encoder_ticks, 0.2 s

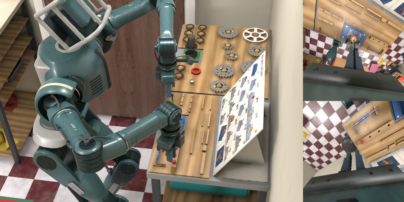R joints 109 57 -105 109 -80 87 72, 432 -257 111, 0 0 -100, 35 94 0, 13. L joints 117 15 -99 99 -64 83 91, 387 -9 183, 0 -2 -100, 18 -98 2, 3. Torso joints 362. Base. Camera 630 -1411 1428, -16 73 -67, 98 17 -5
3283,2691,849,3290,1135,3040,2863,13,3378,2213,919,3175,1317,2995,3085,3,362,0,0,2048

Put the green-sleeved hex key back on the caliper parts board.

3283,2691,849,3290,1135,3039,2863,13,3380,2213,920,3174,1319,2997,3085,4,362,0,0,2048
